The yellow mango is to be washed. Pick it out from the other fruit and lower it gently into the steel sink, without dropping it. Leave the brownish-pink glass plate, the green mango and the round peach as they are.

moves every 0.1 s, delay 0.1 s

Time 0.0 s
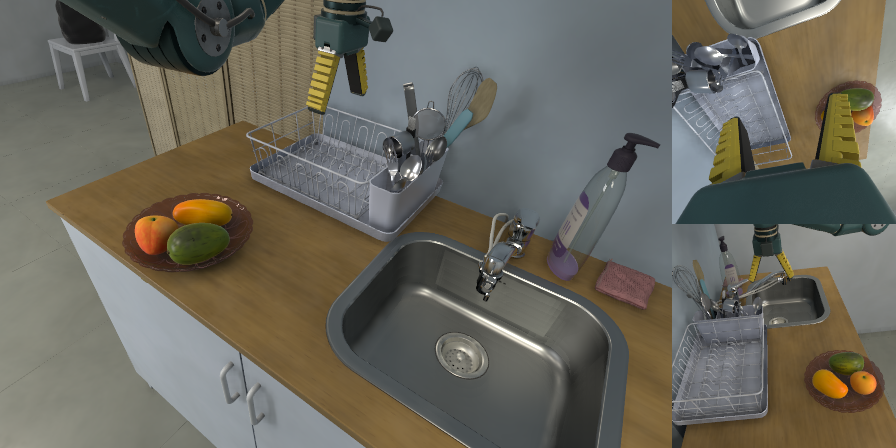C538 R505561412500600500441500419092e463521352

hold
B500500506
B500500520
B500500537
B500500551
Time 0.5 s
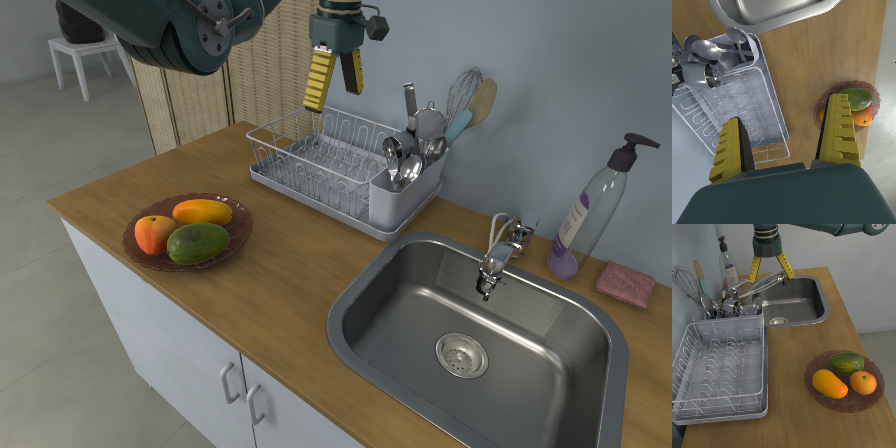C538 R501561414500600500446500416092e462521352

B500500558
B500500558
B500500549
B500500535
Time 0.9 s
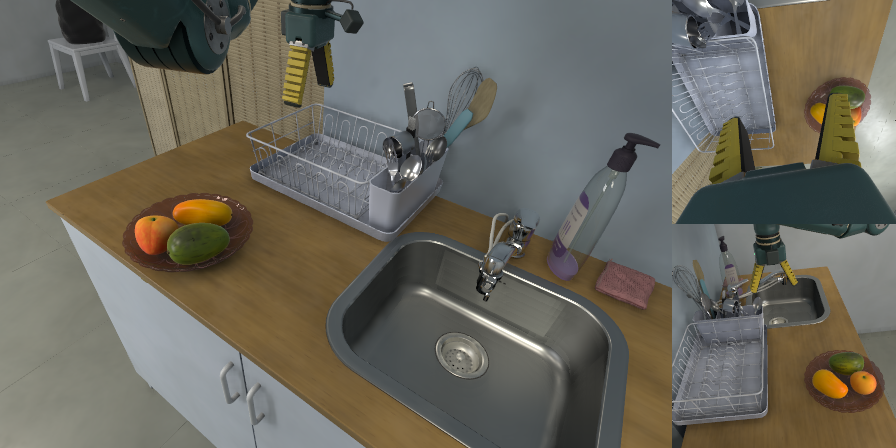C538 R489561420500600500461500408092e462521352

B500500516
hold
hold
R491505498500500500480 B500500501
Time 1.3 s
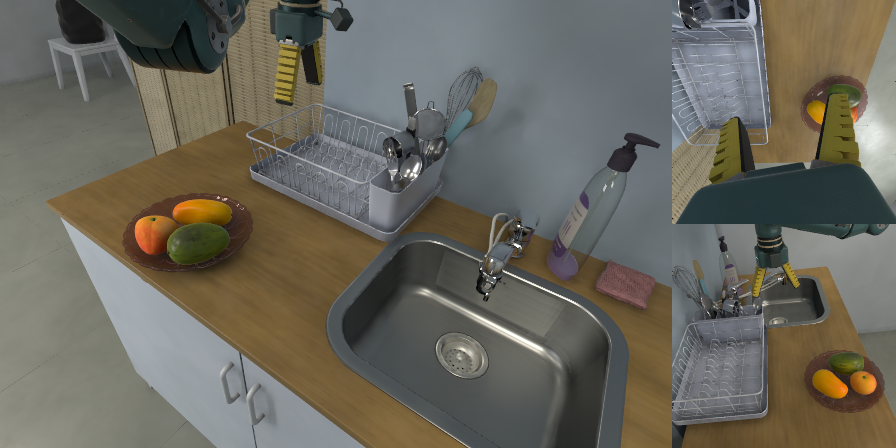C538 R488561420500600500464500407092e462521352

R480512496500499500500
R470519494501496499500
R463523493502493499500
R459526491502491500500
